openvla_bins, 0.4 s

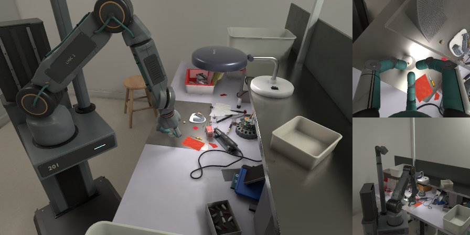R -16 61 1044, 13 53 84, 99 -17 -4, 21, tips 0 -19 133, 16 10 133, -16 9 132. Camera 664, 0 -83 -56

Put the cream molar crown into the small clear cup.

148 110 120 116 143 157 37 128 128 128 128 128 128 128 128 128
